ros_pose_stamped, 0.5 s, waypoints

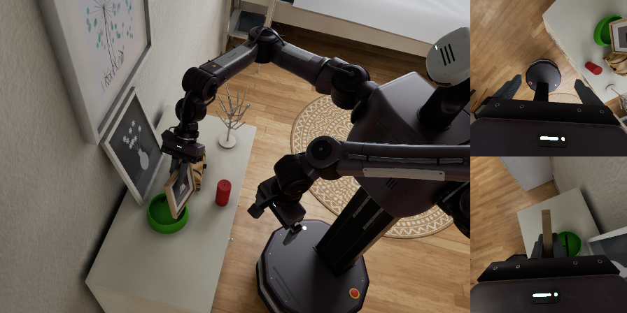R 567 -312 262, 43 41 -80, 52 -84 -15, 15. L 442 -41 363, 0 0 -100, 0 -100 0, 110. Camera 824 205 1190, -39 -44 -81, -84 53 12
right_pose: {position: {x: 0.5675, y: -0.3122, z: 0.2625}, orientation: {x: -0.919, y: -0.239, z: -0.274, w: 0.153}}
right_gripper: {position: 0.0148}
left_pose: {position: {x: 0.4419, y: -0.0409, z: 0.3629}, orientation: {x: -1.000, y: 0.000, z: 0.001, w: 0.001}}
left_gripper: {position: 0.1100}

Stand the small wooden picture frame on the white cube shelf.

right_pose: {position: {x: 0.6226, y: -0.1864, z: 0.1842}, orientation: {x: -0.894, y: -0.293, z: -0.226, w: 0.251}}
right_gripper: {position: 0.0000}
left_pose: {position: {x: 0.4421, y: -0.0408, z: 0.3631}, orientation: {x: -1.000, y: 0.000, z: 0.001, w: 0.000}}
